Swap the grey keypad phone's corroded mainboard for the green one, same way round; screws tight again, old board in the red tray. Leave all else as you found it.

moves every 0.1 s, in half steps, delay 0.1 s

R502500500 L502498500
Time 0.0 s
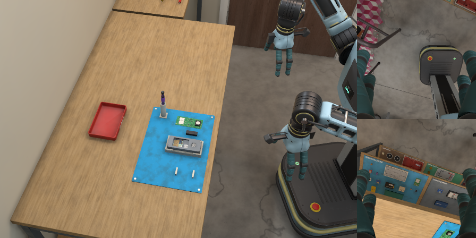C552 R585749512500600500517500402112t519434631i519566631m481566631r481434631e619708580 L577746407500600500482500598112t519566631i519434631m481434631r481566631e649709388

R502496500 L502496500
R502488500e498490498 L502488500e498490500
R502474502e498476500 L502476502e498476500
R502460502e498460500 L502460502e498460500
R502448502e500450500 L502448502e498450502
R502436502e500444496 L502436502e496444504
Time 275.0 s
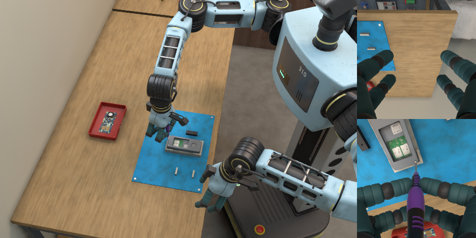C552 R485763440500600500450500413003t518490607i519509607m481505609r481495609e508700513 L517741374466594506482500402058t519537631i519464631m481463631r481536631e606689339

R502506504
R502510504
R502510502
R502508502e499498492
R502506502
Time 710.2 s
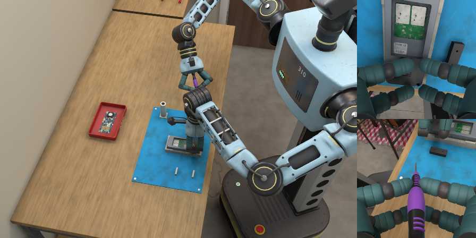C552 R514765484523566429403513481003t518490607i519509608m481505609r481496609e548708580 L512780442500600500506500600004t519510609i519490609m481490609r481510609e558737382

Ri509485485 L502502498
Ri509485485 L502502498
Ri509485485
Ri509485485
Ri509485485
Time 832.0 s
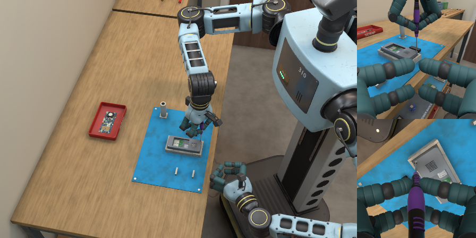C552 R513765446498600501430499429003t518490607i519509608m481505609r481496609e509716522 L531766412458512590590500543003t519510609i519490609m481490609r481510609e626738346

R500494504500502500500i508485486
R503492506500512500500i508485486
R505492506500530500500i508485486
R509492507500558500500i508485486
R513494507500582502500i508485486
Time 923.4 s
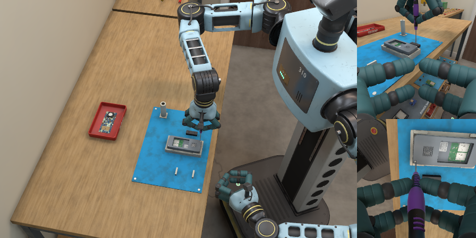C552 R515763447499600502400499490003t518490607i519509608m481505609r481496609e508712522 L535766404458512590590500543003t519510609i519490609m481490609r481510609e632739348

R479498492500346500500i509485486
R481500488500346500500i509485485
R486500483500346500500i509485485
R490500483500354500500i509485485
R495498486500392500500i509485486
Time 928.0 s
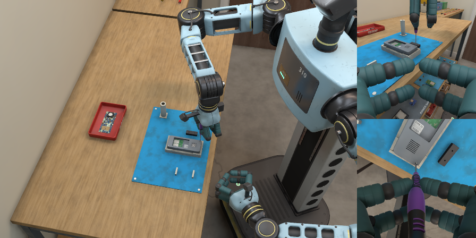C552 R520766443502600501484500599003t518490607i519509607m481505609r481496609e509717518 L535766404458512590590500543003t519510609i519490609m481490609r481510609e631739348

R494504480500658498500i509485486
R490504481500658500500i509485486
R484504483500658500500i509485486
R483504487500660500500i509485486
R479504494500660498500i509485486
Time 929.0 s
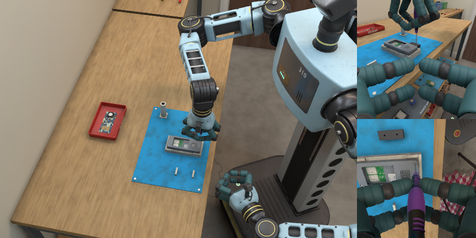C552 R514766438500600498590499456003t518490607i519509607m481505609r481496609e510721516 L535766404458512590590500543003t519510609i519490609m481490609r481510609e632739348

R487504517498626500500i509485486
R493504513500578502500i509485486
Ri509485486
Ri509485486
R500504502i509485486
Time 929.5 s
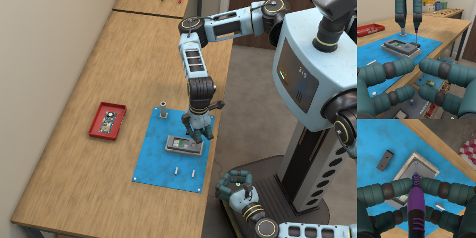C552 R512766440498600498544499410003t518490607i519509607m481505609r481496609e510723517 L535766404458512590590500543003t519510609i519490609m481490609r481510609e632739348

Ri509485486
R500504502498500500500i509485486
Ri509485486
Ri509485486
Ri509485486
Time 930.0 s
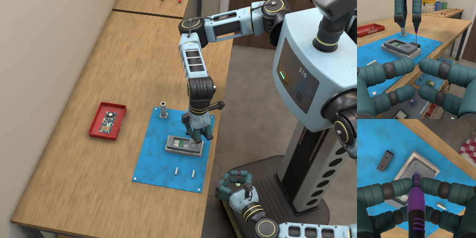C552 R512766440498600498543499410003t518490607i519509607m481505609r481496609e510723517 L535766404458512590590500543003t519510609i519490609m481490609r481510609e631739348

Ri509485486
Ri509485486
Ri509485486
Ri509485486
Ri509485486
Ri509485486
Ri509485486
Ri509485486
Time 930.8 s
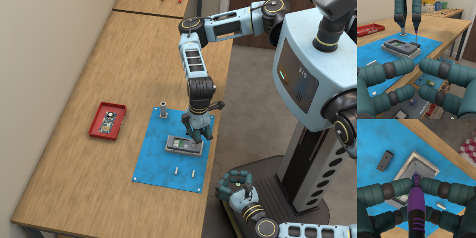C552 R512766440498600498543499410003t518490607i519509607m481505609r481496609e510723517 L535766404458512590590500543003t519510609i519490609m481490609r481510609e631739348

Ri509485486
Ri509485486
Ri509485486
Ri509485486
Ri509485486
Ri509485486
Ri509485486
Ri509485486
Ri509485486
Ri509485486
R502498502i509485486
R502490502500498500500i509485486
R502490500500488500500i509485486
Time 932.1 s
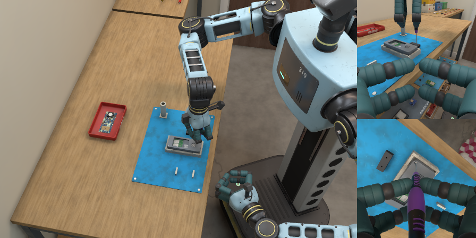C552 R512765440498600498543499410003t518490607i519509607m481505609r481496609e510723517 L535766404458512590590500543003t519510609i519490609m481490609r481510609e631739348

R504490498500472500500i509485486
R508494495500434500500i509485486
R513496491500394500500i509485486
R517496490500366500500i509485486
R521496490498352500500i509485486
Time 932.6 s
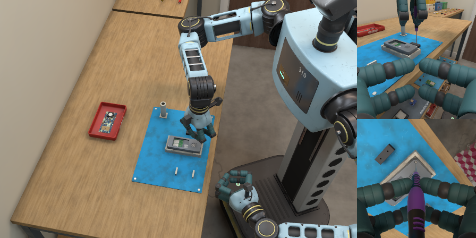C552 R513764439499600498574499433003t518490607i519509608m481505609r481496609e510721516 L535766404458512590590500543003t519510609i519490609m481490609r481510609e632739348

R524496496498348500500i509485486
R524496500498346500500i509485486
R525496506500346500500i509485486
R523496510500346500500i509485486
R521496514500346500500i509485486
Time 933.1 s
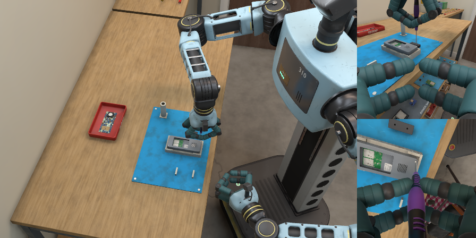C552 R517764438502600498595499532003t518490607i519509608m481505609r481496609e509718515 L535766404458512590590500543003t519510609i519490609m481490609r481510609e632739348

R520496518500346500500i509485486
R514496523500346500500i509485486
R510498525500346500500i509485486
R504498526500346500500i509485486
R500500526500346500500i509485486
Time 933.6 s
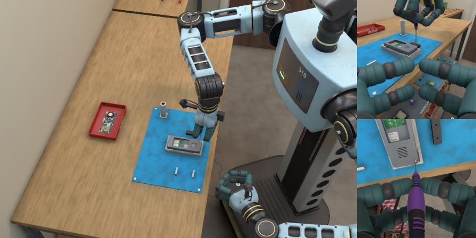C552 R520763442502600501518499598003t518490607i519509608m481505609r481496609e509716517 L535766404458512590590500543003t519510609i519490609m481490609r481510609e632739348

R494498525500346498500i509485486
R490498525500346498500i509485486
R486498521500346498500i509485486
R481500518500346500500i509485486
R479500512500346500500i509485486
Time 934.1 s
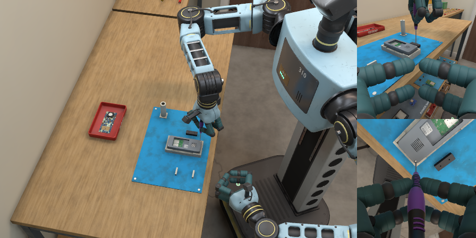C552 R519763446501600503422499563003t518490607i519509608m481505609r481496609e508714521 L535766404458512590590500543003t519510609i519490609m481490609r481510609e632739348

R477500508500346500500i509485486
R476498502498346500500i509485486
R478498498498346500500i509485486
R479500494498346500500i509485486
R481500490500346500500i509485486
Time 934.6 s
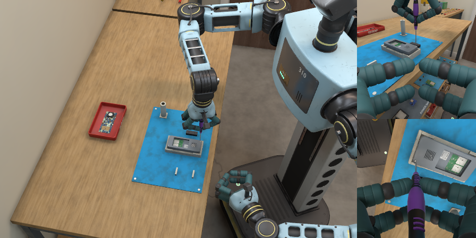C552 R514763447498600502408499462003t518490607i519509608m481505609r481496609e508712522 L535766404458512590590500543003t519510609i519490609m481490609r481510609e632739348

R485500485500344500500i509485486
R488498481500350500500i509485486
R495498484500388502500i509485486
R499498492500436502500i509485486
Ri509485486
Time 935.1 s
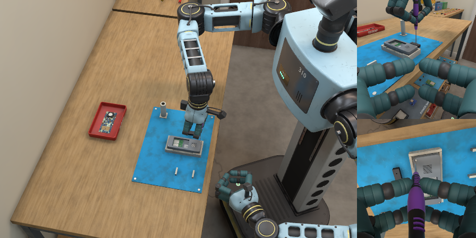C552 R511763443497600500479499402003t518490607i519509608m481505609r481496609e508711520 L534766404458512590590500543003t519510609i519490609m481490609r481510609e632739348

R500500502498492500500i509485486
Ri509485486
Ri509485486
R502498502500500500500i509485486
R502500502i509485486
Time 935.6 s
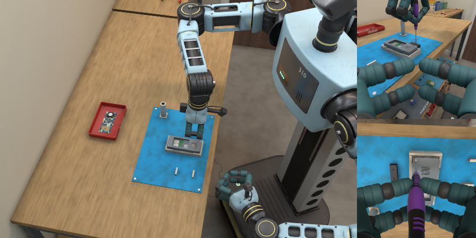C552 R511763443497600499486499401003t518490607i519509608m481505609r481496609e508711520 L535766404458512590590500543003t519510609i519490609m481490609r481510609e632739348

R504504502i509485486
R502508502i509485486
R502510502i509485486
R502508502i509485486
R502508502i509485486
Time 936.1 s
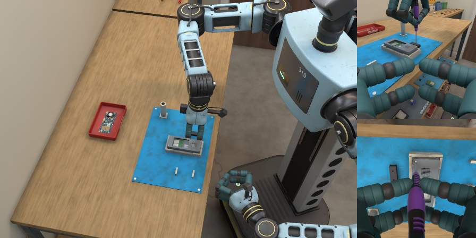C552 R511765443497600499486499401003t518490607i519509608m481505609r481496609e508712520 L535766404458512590590500543003t519510609i519490609m481490609r481510609e632739348

R502506502i509485486
R500506502i509485486
Ri509485486
R500502504i509485486
Ri509485486
Ri509485486
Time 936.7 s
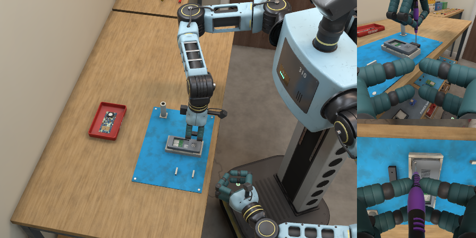C552 R511766443497600499486499401003t518490607i519509607m481505609r481496609e508712520 L535766404458512590590500543003t519510609i519490609m481490609r481510609e632739348

Ri509485486
R502502502i509485486
Ri509485486
Ri509485486
Ri509485486
Ri509485486
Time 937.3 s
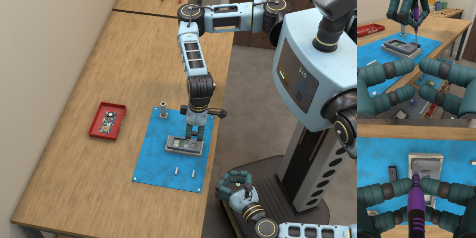C552 R511766443497600499486499401003t518490607i519509607m481505609r481496609e508712520 L535766404458512590590500543003t519510609i519490609m481490609r481510609e632739348

Ri509485486
Ri509485486
Ri509485486
Ri509485486
Ri509485486
Ri509485486
R500502504500508500500i509485486
R503502510500548500500i509485486
R508504517500596500500i509485486
R512504521500632500500i509485486
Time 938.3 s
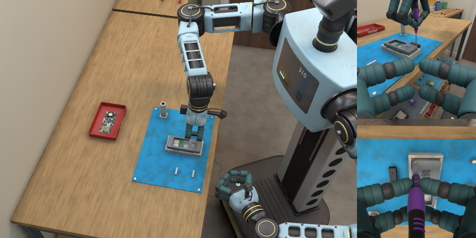C552 R511766443497600500474499403003t518490607i519509607m481505609r481496609e508712520 L535766404458512590590500543003t519510609i519490609m481490609r481510609e632739348

R516504523500650500500i509485486
R520504518500656500500i509485486
R524504516502660500500i509485486
R525504510502660500500i509485486
R526504504502660500500i509485486
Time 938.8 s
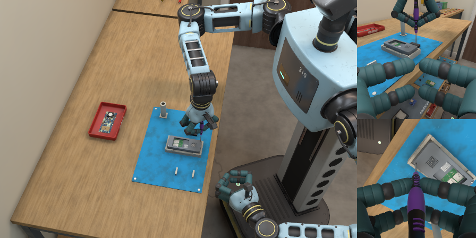C552 R515766447498600502404499473003t518490607i519509607m481505609r481496609e509715522 L535766404458512590590500543003t519510609i519490609m481490609r481510609e631739348

R526504498500658500500i509485486
R524504494500658500500i509485486
R521504490500658500500i509485486
R519504486502660500500i509485486
R514502481502660500500i509485486
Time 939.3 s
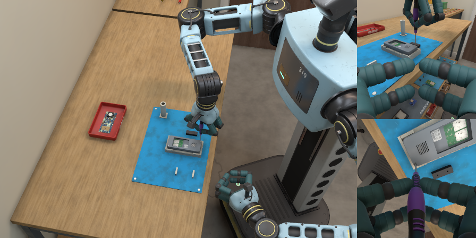C552 R519766446501600502432499573003t518490607i519509607m481505609r481496609e509718520 L535766404458512590590500543003t519510609i519490609m481490609r481510609e631739348

R510504479502660500500i509485486
R504504478500658500500i509485486
R500504478500658500500i509485486
R494504480500658500500i509485486
R488504481500660498500i509485486
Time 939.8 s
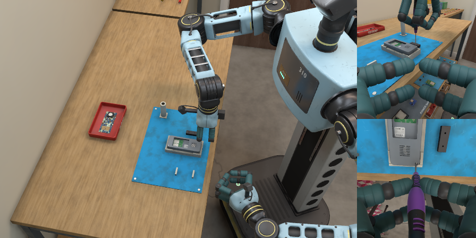C552 R520766441502600500534499594003t518490607i519509607m481505609r481496609e509720516 L535766404458512590590500543003t519510609i519490609m481490609r481510609e631739348

R483504485498660500500i509485486
R481504490498660500500i509485486
R479504494498658500500i509485486
R478504498500658500500i509485486
R478504504500658500500i509485486
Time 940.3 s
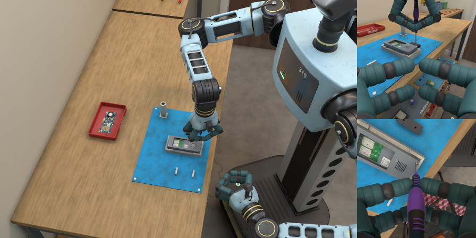C552 R517766438501600498599499513003t518490607i519509607m481505609r481496609e510723515 L535766404458512590590500543003t519510609i519490609m481490609r481510609e631739348

R477504510500660500500i509485486
R479504516498660500500i509485486
R483504518498652500500i509485486
R489504515498610500500i509485486
R495504510500564500500i509485486
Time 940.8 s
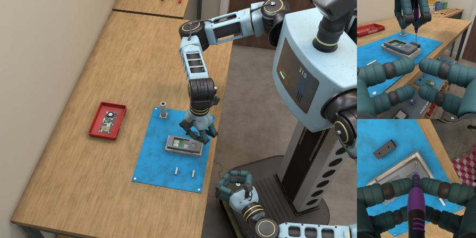C552 R512766440499600498559499419003t518490607i519509607m481505609r481496609e511727516 L535766404458512590590500543003t519510609i519490609m481490609r481510609e632739348

Ri509485486
Ri509485486
R500504502i509485486
Ri509485486
Ri509485486
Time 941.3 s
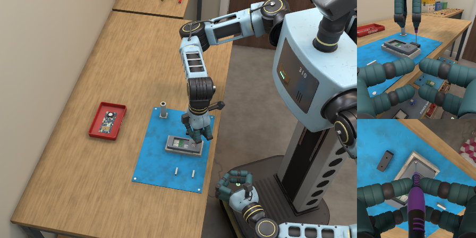C552 R512766440498600498543499410003t518490607i519509607m481505609r481496609e511727516 L535766404458512590590500543003t519510609i519490609m481490609r481510609e632739348

Ri509485486
Ri509485486
R500500502i509485486
R502494502i509485486
R502490502498494500500i509485486
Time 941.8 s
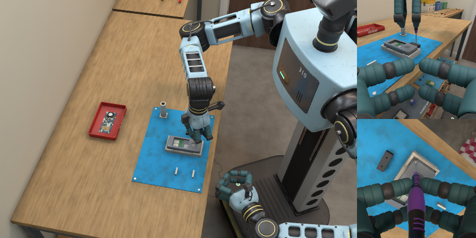C552 R512765440498600498543499410003t518490607i519509607m481505609r481496609e511727516 L535766404458512590590500543003t519510609i519490609m481490609r481510609e631739348

R504490500498482500500i509485486
R506492497498456500500i509485486
R509494493500418502500i509485486
R513496489500382502500i509485486
R519496488500360500500i509485486
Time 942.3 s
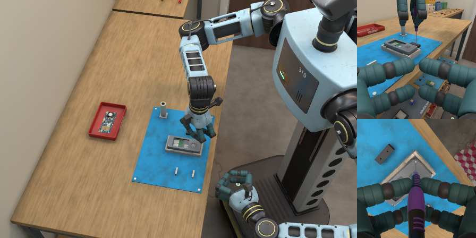C552 R513764439499600497573499432003t518490607i519509608m481505609r481496609e511725515 L535766404458512590590500543003t519510609i519490609m481490609r481510609e632739348

R521496492500350500500i509485486
R524496498500346500500i509485486
R526496504500346500500i509485486
R525496508500346500500i509485486
R523496512500346498500i509485486
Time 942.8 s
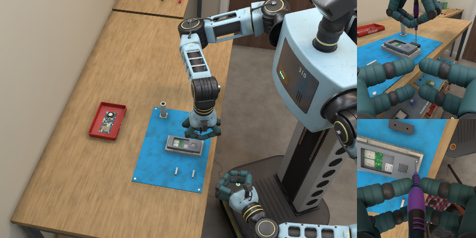C552 R517764438501600498596499530003t518490607i519509608m481505609r481496609e510722515 L535766404458512590590500543003t519510609i519490609m481490609r481510609e632739348

R520496516500346498500i509485486
R516496521500346498500i509485486
R512498523500346500500i509485486
R508498525498346500500i509485486
R502498526498346500500i509485486
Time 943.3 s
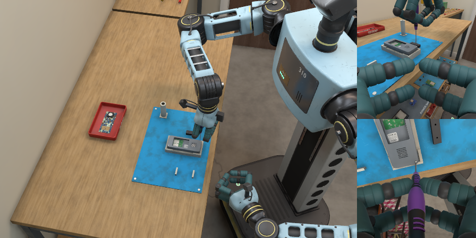C552 R520763442503600501520499598003t518490607i519509608m481505609r481496609e509719517 L535766404458512590590500543003t519510609i519490609m481490609r481510609e632739348

R498498526500346500500i509485486
R492498525500346500500i509485486
R488498523500346500500i509485486
R484498520500346500500i509485486
R481500516500346500500i509485486
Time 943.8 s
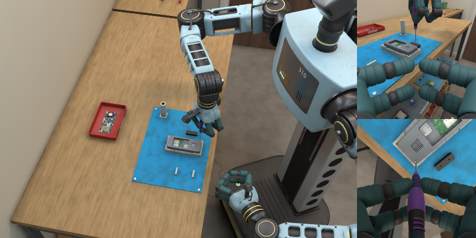C552 R519763446501600502423499564003t518490607i519509608m481505609r481496609e509716520 L535766404458512590590500543003t519510609i519490609m481490609r481510609e632739348

R479500510500346500500i509485486
R476500506500346500500i509485486
R476498500500346500500i509485486
R478500496500346500500i509485486
R479498492500346500500i509485486
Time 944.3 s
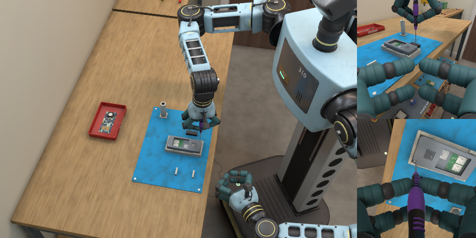C552 R514763447498600502407499464003t518490607i519509608m481505609r481496609e508714522 L535766404458512590590500543003t519510609i519490609m481490609r481510609e632739348

R483498487500346500500i509485486
R486498483500346500500i509485486
R492500483500362500500i509485486
R497500488498406500500i509485486
Ri509485486
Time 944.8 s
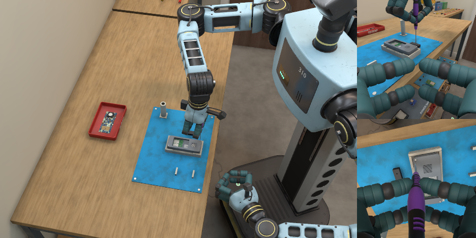C552 R511763443497600500478499402003t518490607i519509608m481505609r481496609e508712520 L535766404458512590590500543003t519510609i519490609m481490609r481510609e632739348

Ri509485486
Ri509485486
Ri509485486
R500500502500500500500i509485486
R502502502i509485486
R504506502i509485486
R504508504i509485486
